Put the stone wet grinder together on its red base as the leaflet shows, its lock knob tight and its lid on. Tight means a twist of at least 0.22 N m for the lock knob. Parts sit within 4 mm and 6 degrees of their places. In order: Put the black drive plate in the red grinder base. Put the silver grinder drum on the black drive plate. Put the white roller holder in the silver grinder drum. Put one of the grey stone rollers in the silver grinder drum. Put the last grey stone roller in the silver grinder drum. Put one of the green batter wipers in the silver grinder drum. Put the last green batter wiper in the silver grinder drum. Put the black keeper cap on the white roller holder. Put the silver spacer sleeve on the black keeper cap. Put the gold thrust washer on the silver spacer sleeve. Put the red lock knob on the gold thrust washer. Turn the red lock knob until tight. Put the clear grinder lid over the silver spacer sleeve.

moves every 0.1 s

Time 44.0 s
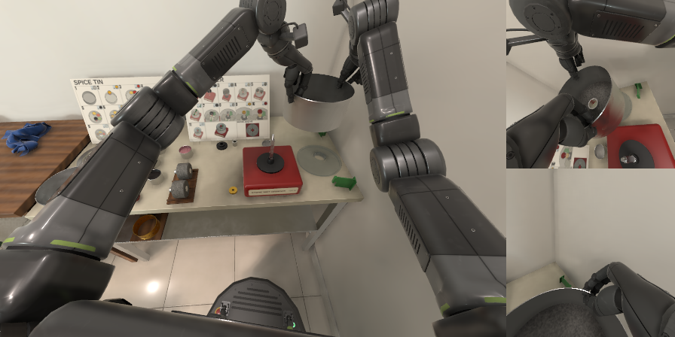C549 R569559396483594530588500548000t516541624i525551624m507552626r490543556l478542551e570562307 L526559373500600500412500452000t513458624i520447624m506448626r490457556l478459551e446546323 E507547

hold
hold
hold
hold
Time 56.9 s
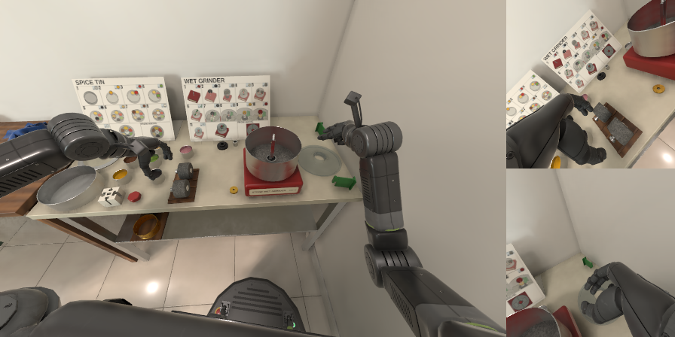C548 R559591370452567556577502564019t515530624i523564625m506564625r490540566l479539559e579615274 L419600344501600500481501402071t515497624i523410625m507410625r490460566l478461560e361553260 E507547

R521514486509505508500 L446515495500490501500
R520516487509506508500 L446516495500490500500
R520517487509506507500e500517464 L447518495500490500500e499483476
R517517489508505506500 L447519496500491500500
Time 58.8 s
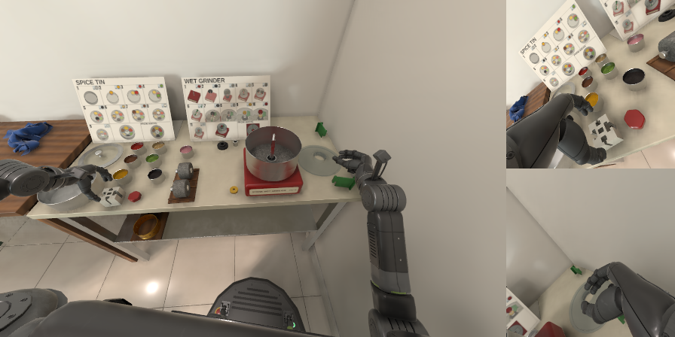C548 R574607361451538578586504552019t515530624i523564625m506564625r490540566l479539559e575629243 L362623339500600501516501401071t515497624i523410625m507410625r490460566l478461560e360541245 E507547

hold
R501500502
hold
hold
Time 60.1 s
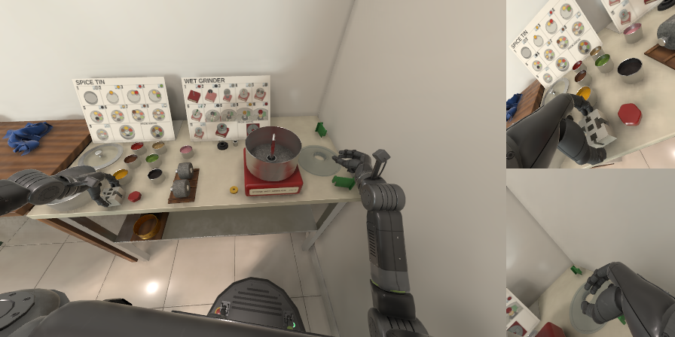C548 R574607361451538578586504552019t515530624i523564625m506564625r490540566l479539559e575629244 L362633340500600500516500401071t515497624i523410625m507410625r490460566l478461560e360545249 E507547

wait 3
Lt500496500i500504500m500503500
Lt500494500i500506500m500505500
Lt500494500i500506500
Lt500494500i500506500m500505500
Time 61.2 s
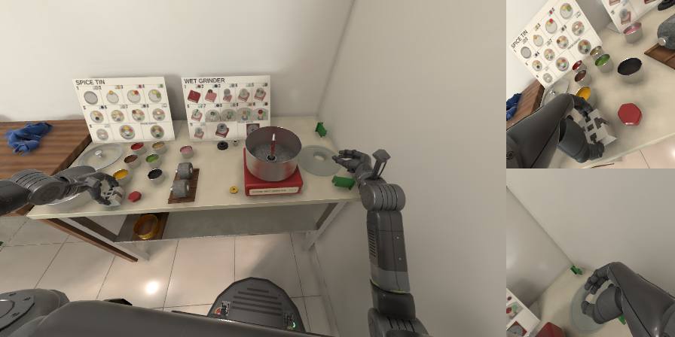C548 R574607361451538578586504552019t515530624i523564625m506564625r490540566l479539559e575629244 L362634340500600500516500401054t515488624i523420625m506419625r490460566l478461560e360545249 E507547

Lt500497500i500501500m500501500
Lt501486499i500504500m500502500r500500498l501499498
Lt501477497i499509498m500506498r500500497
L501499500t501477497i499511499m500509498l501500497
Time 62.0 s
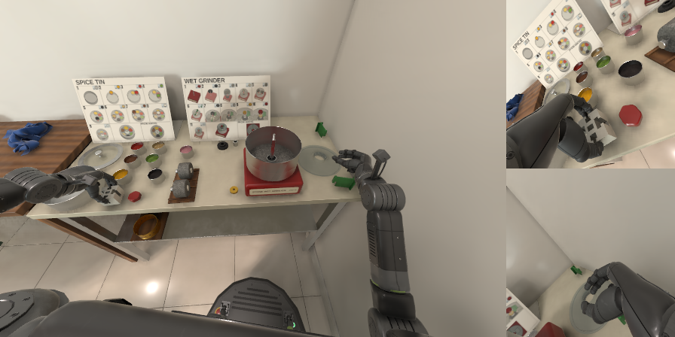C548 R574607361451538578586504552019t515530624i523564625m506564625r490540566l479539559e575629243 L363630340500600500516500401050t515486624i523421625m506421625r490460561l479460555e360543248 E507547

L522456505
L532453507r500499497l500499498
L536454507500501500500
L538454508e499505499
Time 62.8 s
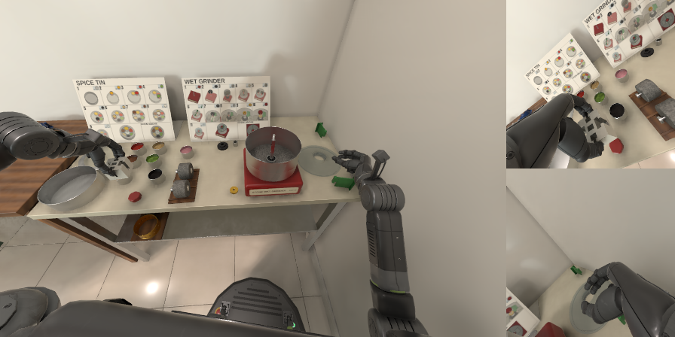C548 R574607362451538578586504552019t515530624i523564625m506564625r490540566l479539559e575629244 L388596345500600500514500401050t515486624i524421625m506421625r490458557l478458551e360545249 E507547

L549466510500501500500
L551471511
L553475511500502500500
L555480511
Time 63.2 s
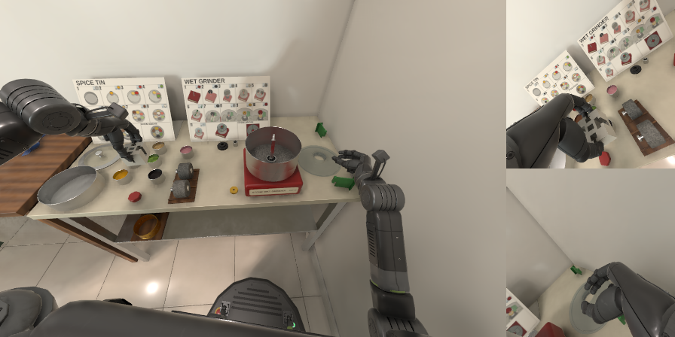C548 R574607362451538578586504551019t515530624i523564625m506564625r490540566l479539559e575629243 L408585349500600501513501401050t515486624i524421625m506421625r490458556l478458551e362554265 E507547

L556483512
L557486512499501500500
L557489511
L558493511500501500500
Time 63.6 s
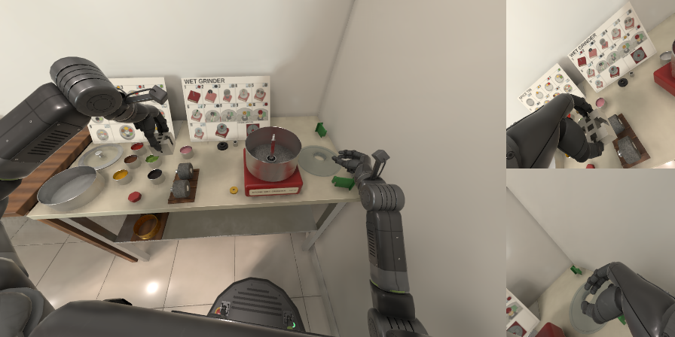C548 R574607362451539578586504551019t515530624i523564625m506564625r490540566l479539559e574629243 L427580353500600500512500401050t515486624i524421625m506421625r490458556l478458551e374563288 E507547

L558495511500501500500e540505549
L559496511500502500500e542502545
L558496511e544498541
R501499499 L558496510501501500500e541490535
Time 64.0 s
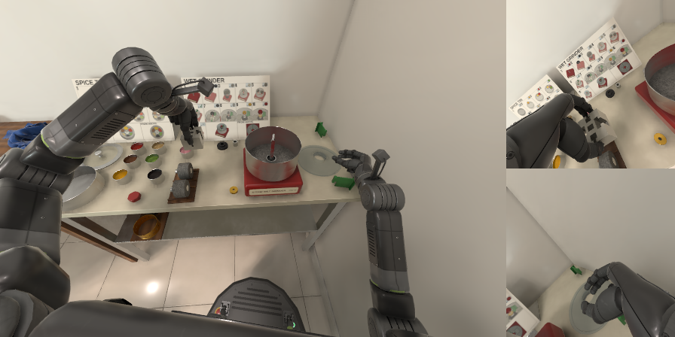C548 R574607361451539578586504551019t515530624i523564625m506564625r490540566l479539559e574629243 L453578358500600499510499400050t515486624i524421625m506421625r490458556l478458551e390564305 E507547

L558496510501501500500e540481531
L557496510e541479528
L557496511500501500500e546485526
L558496511e550491523
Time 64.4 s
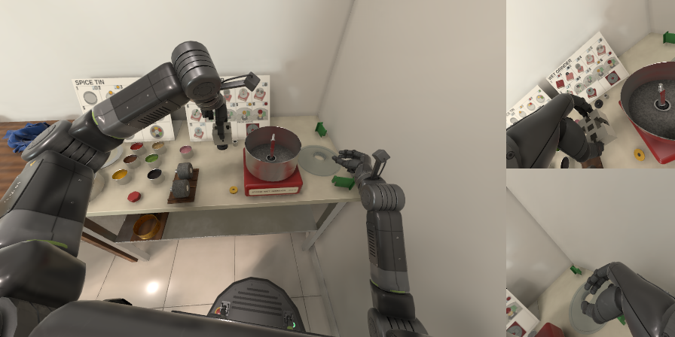C548 R574607361451539578586504551019t515530624i523564625m506564625r490540566l479539559e574629243 L472577362500600500509500400050t515486624i524421625m506421625r490458556l478458551e407557317 E507547

L557496510501502500500e551493519
L557496510e550493515
L556496510e552493512
L553496509500501499500e549493508
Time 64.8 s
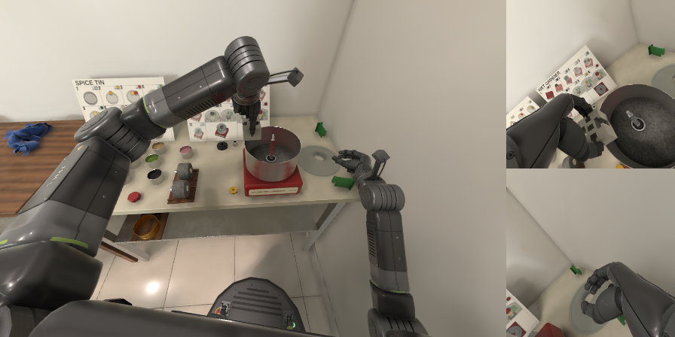C548 R574607361451539578586504551019t515530624i523564625m506564625r490540566l479539559e574629243 L498576367499600500507500400050t515486624i524421625m506421625r490458556l478458551e427554324 E507547

L547497508e544487505
L534499506e530485502
L522501504e517490500
L509501501e508496500
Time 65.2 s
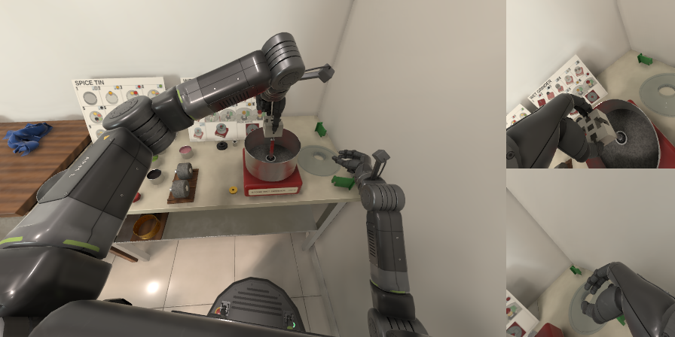C548 R574607361451538578586504551019t515530624i523564625m506564625r490540566l479539559e573629243 L513576370500600499506499400050t515486624i524421625m506421625r490458556l478458551e440549325 E507547

hold
hold
hold
L499499499
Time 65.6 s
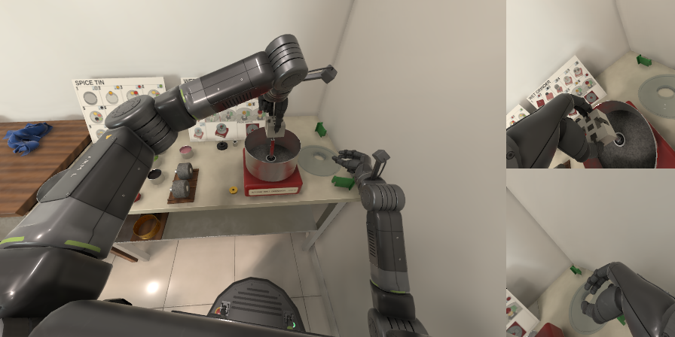C548 R574607361451538578586504552019t515530624i523564625m506564625r490540566l479539559e574629243 L514576370500600500506500400050t515486624i524421625m506421625r490458556l478458551e441549325 E507547

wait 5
L497498498
L496498498
hold
hold
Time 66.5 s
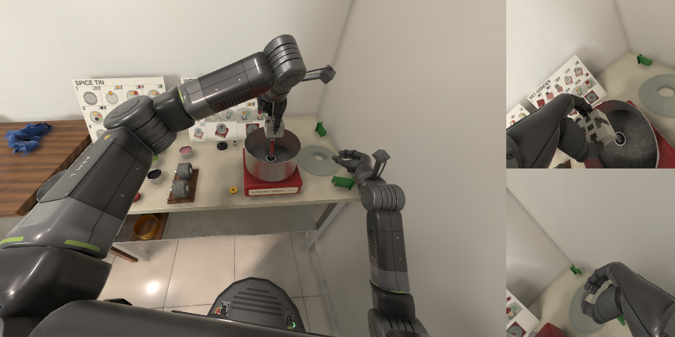C548 R574607361451538578586504552019t515530624i523564625m506564625r490540566l479539559e574629243 L513576369500600500506500400050t515486624i524421625m506421625r490458556l478458551e441549325 E507547

hold
hold
L500501498500501501500
L500503498500502501500
L500505498
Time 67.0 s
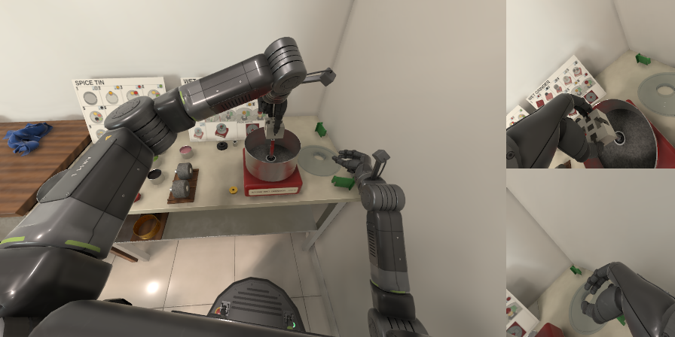C548 R574607361451538578586504552019t515530624i523564625m506564625r490540566l479539559e574629243 L513577369499600500505500400050t515486624i524421625m506421625r490458556l478458551e441550325 E507547

L499505499500501500500
L499505499
L499505499
L499505499
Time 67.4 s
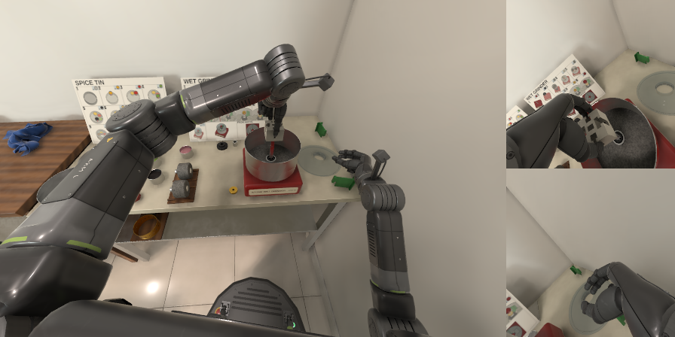C548 R574607361451538578586504552019t515530624i523564625m506564625r490540566l479539559e574629243 L513580369499600500504500400050t515486624i524421625m506421625r490458556l478458551e440551325 E507547

L499505499
L499504499
L499505499
L498505499
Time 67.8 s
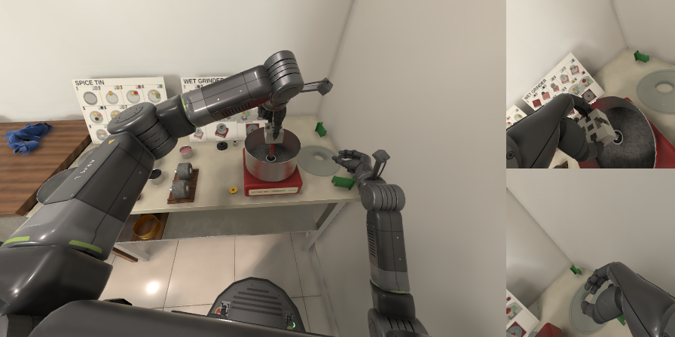C548 R574607361451538578586504552019t515530624i523564625m506564625r490540566l479539559e574629243 L513583369499600499504499400050t515486624i524421625m506421625r490458556l478458551e440553325 E507547

L498505499
L499504499
L499503499t500478496r500499500
hold
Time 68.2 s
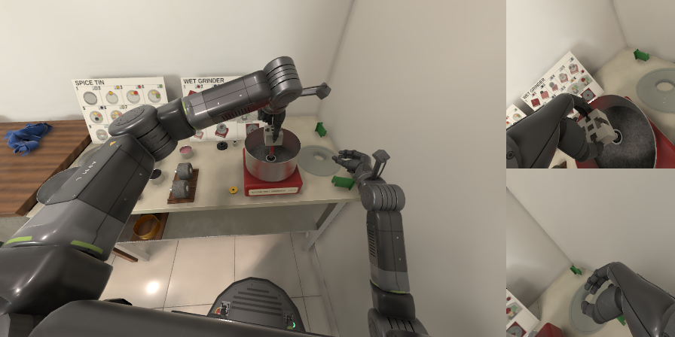C548 R574607361451538578586504552019t515530624i523564625m506564625r490540566l479539559e574629243 L513585369499600500504500400050t515486624i524421625m506421625r490457556l478458551e440554325 E507547

hold
hold
hold
L500506500
L500515500
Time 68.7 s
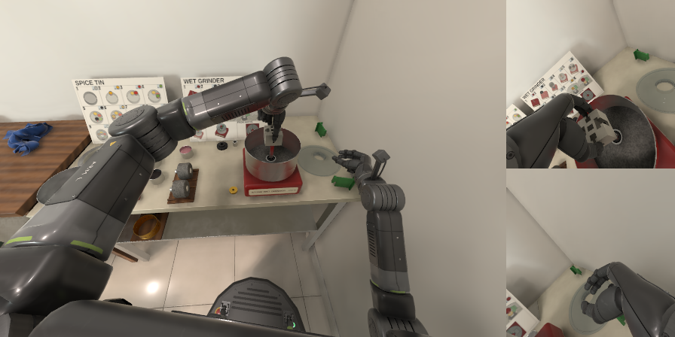C548 R574607361451538578586504552019t515530624i523564625m506564625r490540566l479539559e574629243 L513585369499600500504500400050t514486624i524421625m506421625r490457556l478458551e440555325 E507547

L500523499500499501500
L499526499
L499528499t502478496m500511497e498513499
L499528499e498512499
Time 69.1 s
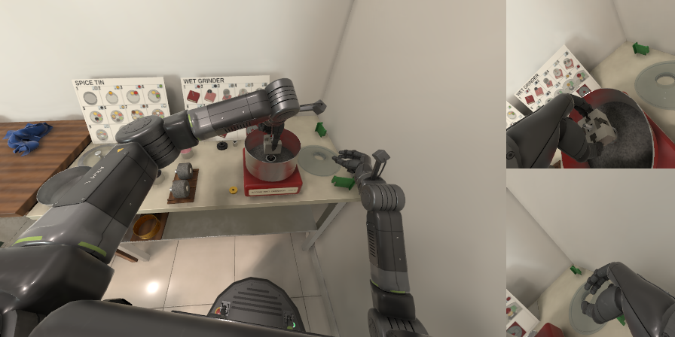C549 R574607361451538578586504552019t515530624i523564625m506564625r490540566l479539559e574629243 L513596369498600499505500400050t514486624i524421625m506421625r490457556l478458551e439560324 E507547

L499523499
L499517499
L499512499
L499509499
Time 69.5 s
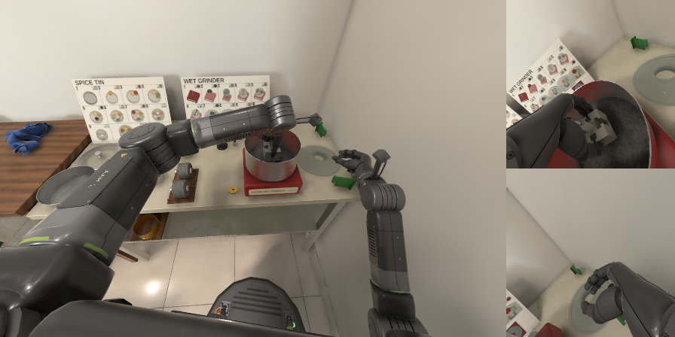C549 R574607361451538578586504552019t515530624i523564625m506564625r490540566l479539559e574629243 L514604369498600499505500400050t514486624i524421625m507421625r490457556l478458551e439564324 E507547

hold
hold
Lt503477496
hold
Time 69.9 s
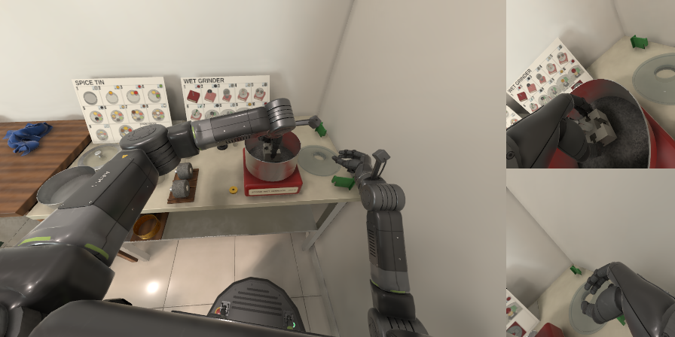C548 R574607361451538578586504552019t515530624i523564625m506564625r490540566l479539559e574629243 L514605370498600500505500400050t514486624i524421625m507421625r490457556l478458551e439564324 E507547

hold
Lt501488499i499506500m500505499
Lt499500500i500501500m500500501
Lt500501500i500499500m500499500
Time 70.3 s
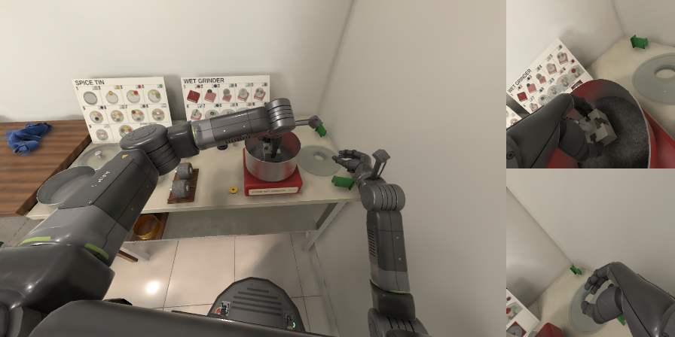C548 R574607361451538578586504552019t515530624i523564625m506564625r490540566l479539559e574629243 L514605370498600500505500400051t515487624i523421625m507421625r490457556l478458551e439564324 E507547

Lt500501500i500498500m500499500
Lt500501500i500498500m500498500
Lt500502500i500497500m500497500
Lt500508500i500492500m500492500r500502503l500501503
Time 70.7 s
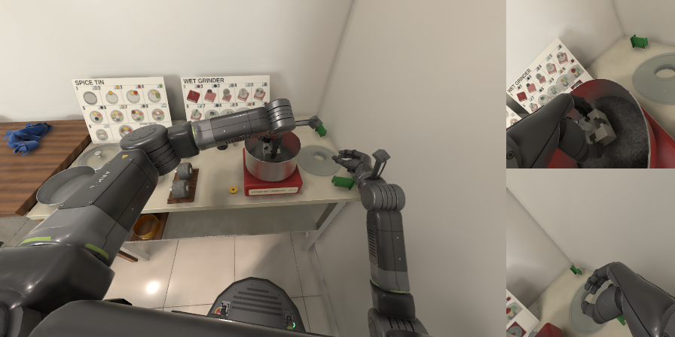C549 R574607361451538578586504552019t515530624i523564625m506564625r490540566l479539559e574629243 L514605369498600499505500400055t514489624i524419625m507419625r490457556l478458551e439565324 E507547

Lt501510500i500490500m500490500r500503504
Lt501508500r500502506l501502506
Lt500503500l500501504
Lr500500503l500500502
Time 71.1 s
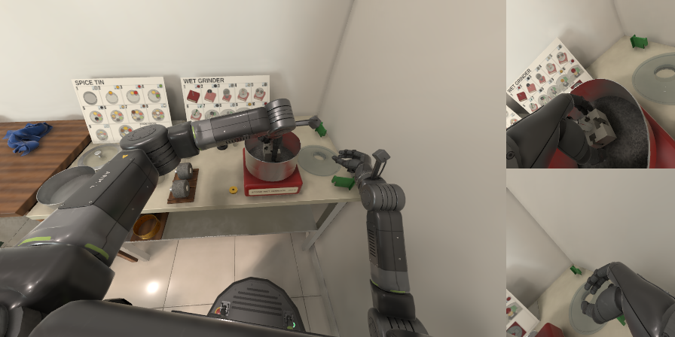C549 R574607361451538578586504552019t515530624i523564625m506564625r490540566l479539559e574629243 L514605369498600499505500400074t515498624i524409625m507409625r490460561l479460555e439565324 E507547

Lr500500502l500500502
Lr500500502
Lr500500502
L499493499m499500500r500500502l500500502
L499482499
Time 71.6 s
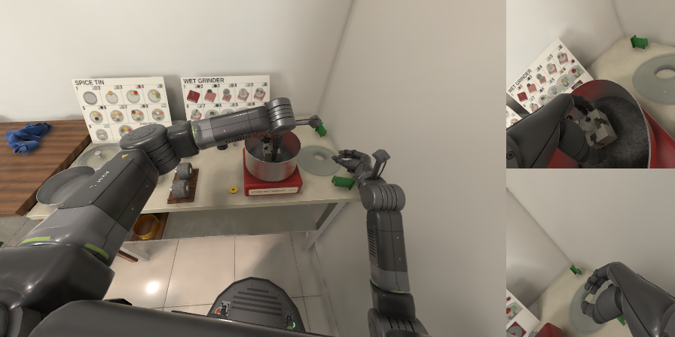C549 R574607361451538578586504552019t515530624i523564625m506564625r490540566l479539559e574629243 L513604369498600500505500400075t515498624i524409625m506409625r490460565l478461559e439564324 E507547

L499468499
L497455499
L487454499e493475502
L471462499498500502500e479478500
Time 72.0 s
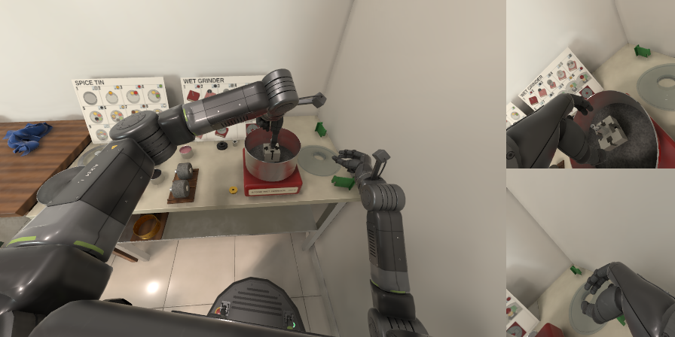C548 R574607361451538578586504552019t515530624i523564625m506564625r490540566l479539559e574629243 L511588369498600500505500400075t515498624i524408625m506409625r490460566l478460559e438557325 E507547

L455480499496499503500e468488498
L446498499495499504500e460499495
L441511500495500504500
L440515500495500504500
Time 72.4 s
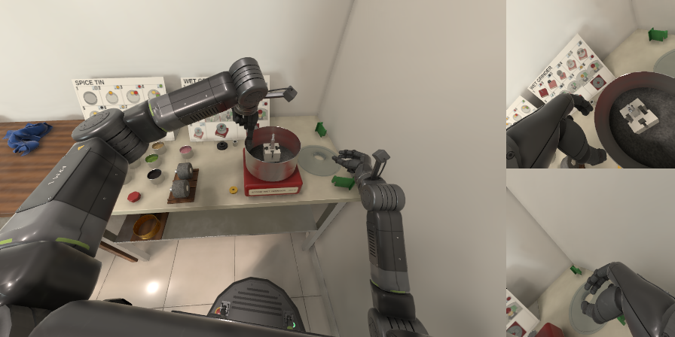C549 R574607361451538578586504552019t515530624i523564625m506564625r490540566l479539559e574629243 L490588369493600493506494400075t515498624i524408625m506409625r490460566l478460560e424555323 E507547

L441516499495500504500
L442516498495500504500
L442518498494500505500e459505482
L442518499494499505500e462503481
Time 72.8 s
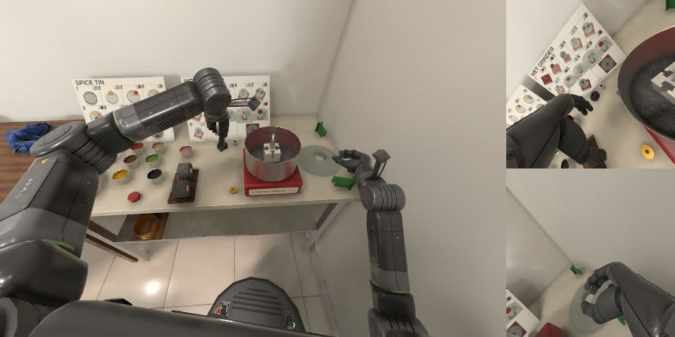C548 R574607361451538578586504552019t515530624i523564625m506564625r490540566l479539559e574629243 L466595369487598486506487401075t515498624i524408625m506409625r490460566l478460560e406559317 E507547

L443520499495499504500e463504479
L444522499495500504500
L444523499495500504500
L445525499495500504500
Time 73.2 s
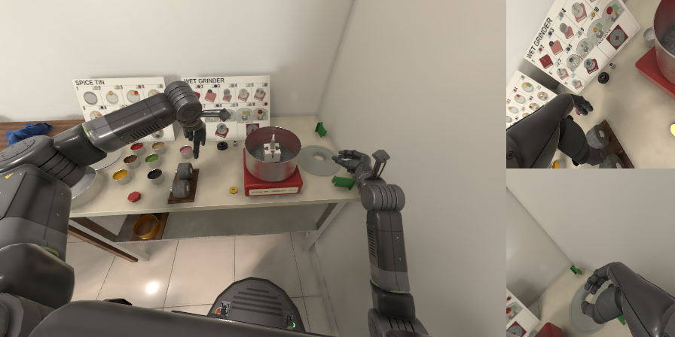C548 R574607361451538578586504552019t515530624i523564625m506564625r490540566l479539559e574629243 L444604369482596479508480402075t515498624i524408625m506409625r490460566l478460560e393561308 E507547

L449526499496500504500
L454526499496500504500
L463522499496500503500
L473516500497500502500
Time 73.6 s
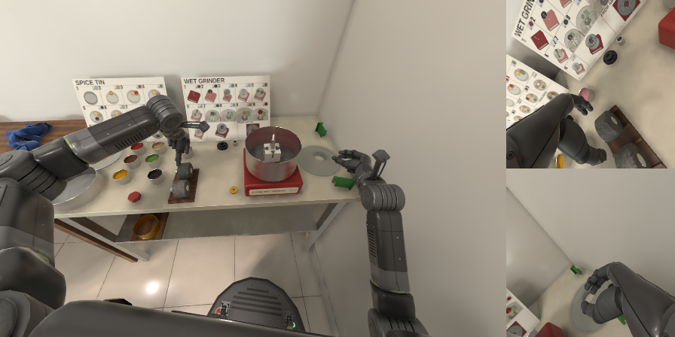C548 R574607361451538578586504552019t515530624i523564625m506564625r490540566l479539559e574629243 L427614369478594474509475404075t515498624i524408625m506409625r490460566l478460560e385564301 E507547

L484510499
L493503499500500501500
hold
hold
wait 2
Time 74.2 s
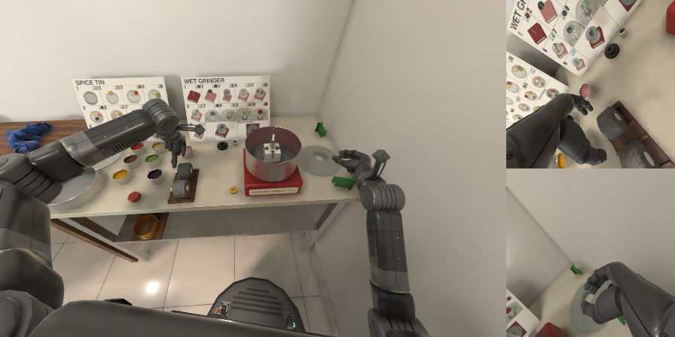C548 R574607361451538578586504552019t515530624i523564625m506564625r490540566l479539559e574629243 L423616369477593473509474404075t515498624i524408625m506409625r490460566l478460560e383564299 E507547

hold
hold
L503499500
hold
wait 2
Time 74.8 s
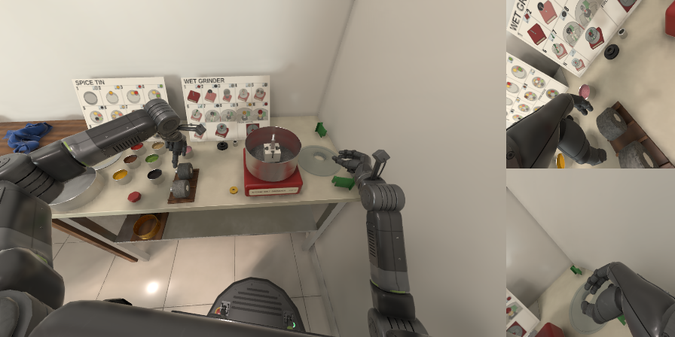C548 R574607361451538578586504552019t515530624i523564625m506564625r490540566l479539559e574629243 L424616369477593473509474404075t515498624i524408625m506409625r490460566l478460560e384564300 E507547

L500508499
L500519498e500505499
L501530498e501506500
L501532499e502509500
